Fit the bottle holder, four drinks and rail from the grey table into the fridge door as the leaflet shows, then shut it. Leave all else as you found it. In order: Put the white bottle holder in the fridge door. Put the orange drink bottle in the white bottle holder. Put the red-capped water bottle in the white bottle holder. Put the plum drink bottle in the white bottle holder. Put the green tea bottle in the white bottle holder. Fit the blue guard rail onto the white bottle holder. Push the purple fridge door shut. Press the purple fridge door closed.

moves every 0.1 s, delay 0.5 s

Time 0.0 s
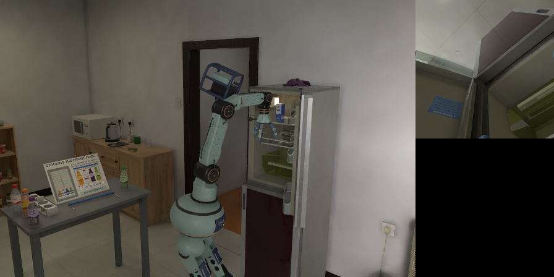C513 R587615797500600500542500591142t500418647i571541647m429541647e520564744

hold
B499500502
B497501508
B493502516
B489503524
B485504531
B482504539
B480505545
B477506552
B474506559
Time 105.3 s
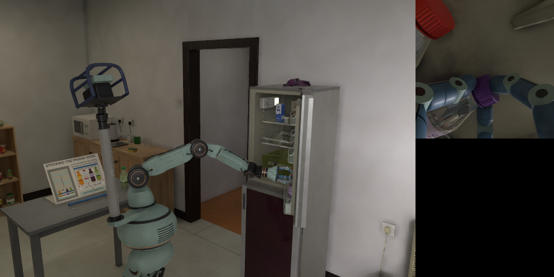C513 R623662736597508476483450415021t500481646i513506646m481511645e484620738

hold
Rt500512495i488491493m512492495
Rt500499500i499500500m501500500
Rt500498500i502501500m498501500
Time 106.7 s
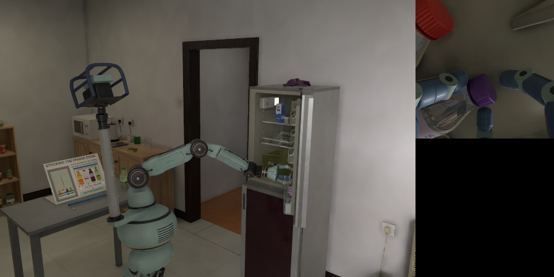C513 R623662736597509476483450415041t500472646i523513647m473515646e484620738

R466490509
R466489509
R470490508
R477492507
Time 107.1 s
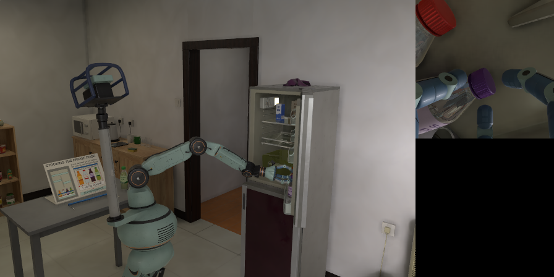C513 R618661737597509476483450415042t500471647i525514646m475515647e482615739

R483494505
R490497503
R496499501
hold
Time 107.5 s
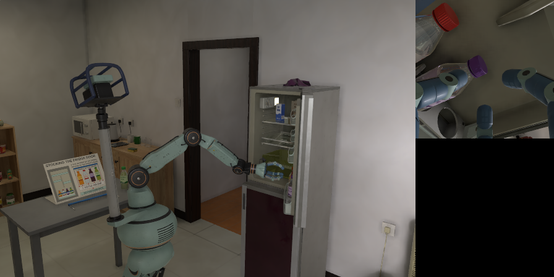C513 R604657740597508476483450415042t500471647i525514647m475514647e473602741

hold
R495502508499498500500t500495500i505503500m496503500
R488506517499496500500t500491500i508505500m493504500
R481509525498493500500i507504500m493504500
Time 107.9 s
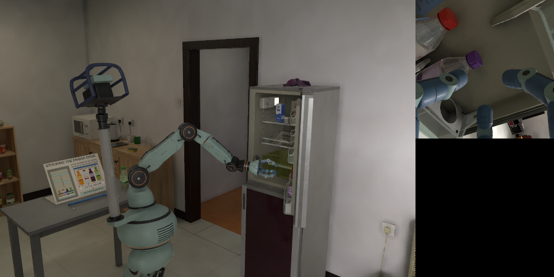C513 R596654742597509476483450415042t500471647i525514646m475514647e468596743

R475512532498490499500
R470514538498488499500
R465515543498486499500
R461515547498484499500
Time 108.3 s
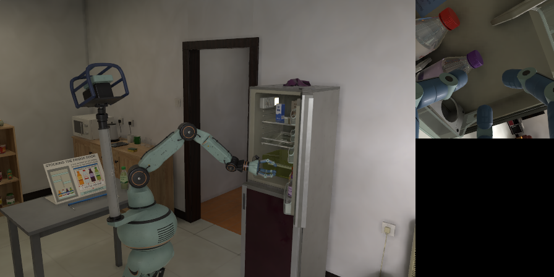C513 R595655743597509477484449415043t500470647i526515647m474515647e467596743

R459515547498482500500
R458515545498482500500
R458515544499481500500
R457514545499480500500
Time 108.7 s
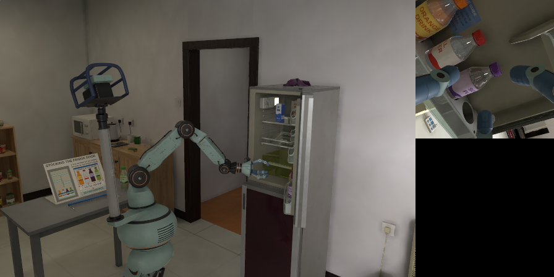C513 R586659755599507488493447415059t500462647i532519647m468519647e463593748

R456513543499481501500
R455513542499480501500
R453513542499479501500
R453512540500480501500
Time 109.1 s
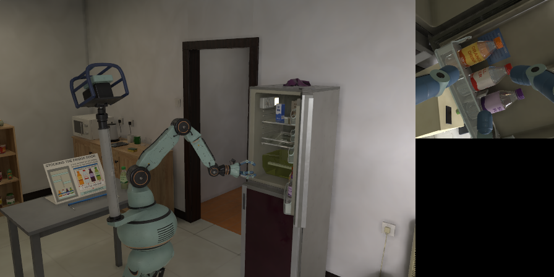C513 R566666777599507515516445418059t500462647i533519647m468519647e457590753

R453511539500480502500
R452510538500479502500
R451510537500479501500
R449510536500479501500
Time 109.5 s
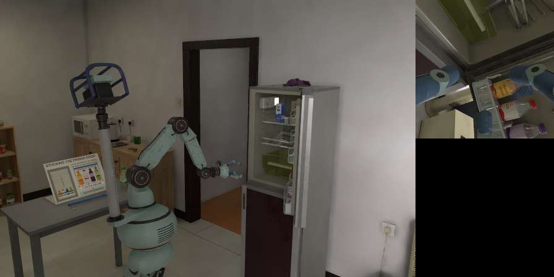C513 R546672797590508542539444427059t500462647i533519647m468519647e453589758

R448509536500479502500
R448508535501479502500
R447507533501478502500
R447507532501478501500
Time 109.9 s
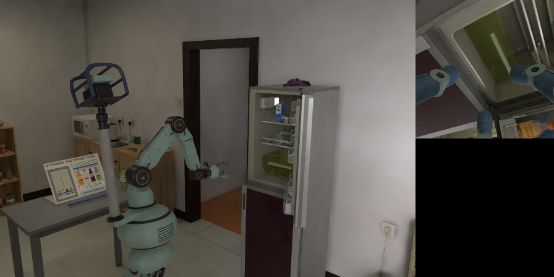C513 R527677813577510564557445440059t500462647i533519647m468519647e449589763

R447507531501478501500
R445507530501478502500
R445507529501478502500
R444506529501477501500
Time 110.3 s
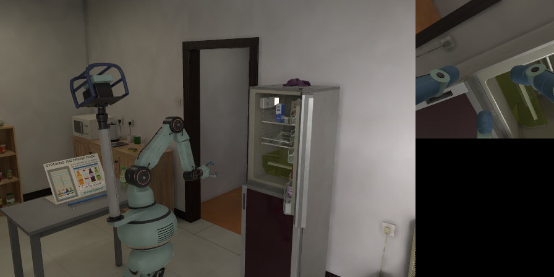C513 R501681830551511585576447462059t500462647i533519647m468519647e445591768

R443506527501477501500
R444505525501478502500
R443505525501478502500
R442504524502477501500
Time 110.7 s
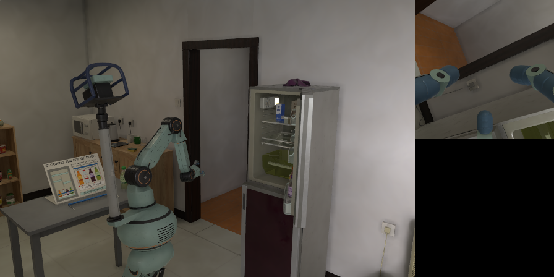C513 R476684843521511597585449487059t500462647i533519647m468519647e442593774

R441504523502477501500
R440504522501477501500
R440503521501478501500
R440502519502478500500
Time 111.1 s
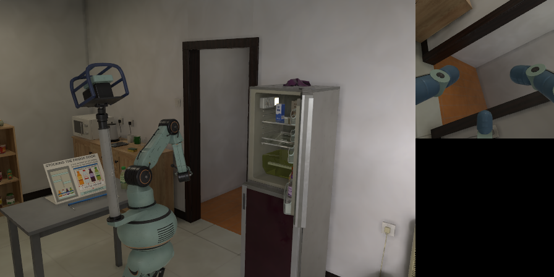C513 R450687855489510599586452515059t500462647i533519647m467519647e437597781

R439503519502478500500
R439503519501479500500
R439503519501479500500
R441503518501480499500
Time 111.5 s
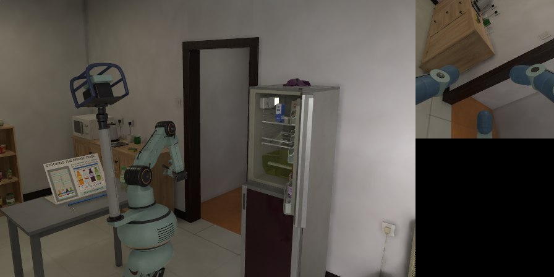C513 R426688863460507592580453538059t500462647i533519647m467519647e429601788

R443503517501482499500
R451502515501486498500
R459502512500488498500
R469502508500491499500
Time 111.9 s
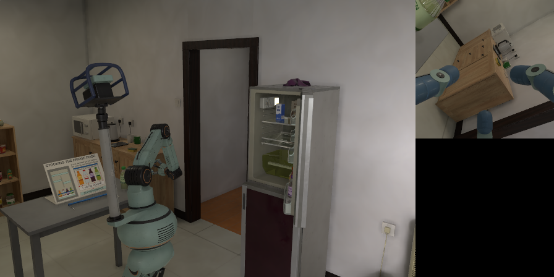C513 R399689870433505574564453561059t500462647i533519647m467519647e420607795

R480502505500495499500
R490500503
R497499501500499500500
hold
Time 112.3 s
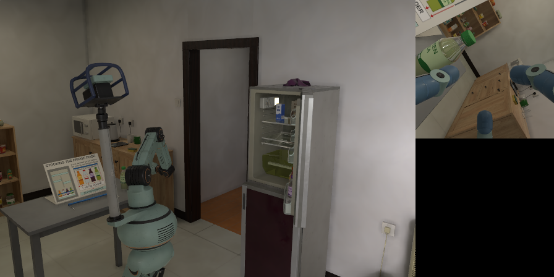C513 R370691877414505551542451576059t500462647i533519647m467519647e410613801

hold
hold
hold
R492503503t500504499i496498499m504498499
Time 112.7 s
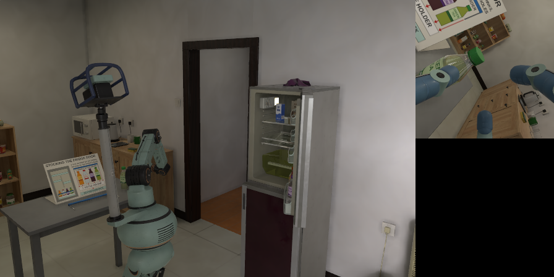C513 R360691879410507543534451580059t500462647i533519647m467519647e405616803

R483506507t500511497i488493496m513492496
R476509510501500500500t500505499i495497499m506497499
R471510512t500511497i487492496m514492496
R471509512t500496501i505503502m495503502
R474507511
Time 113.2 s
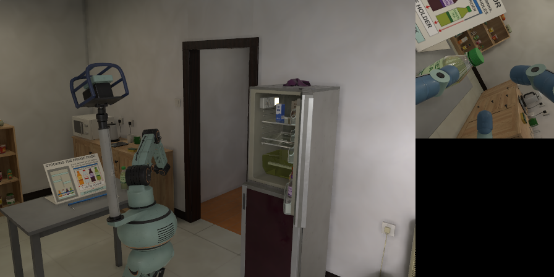C513 R360691879410507542534451580059t500462647i533519647m467519647e405616803

R476504511t500493502i508505503
R478503511
R481503509m498501500
R484502507
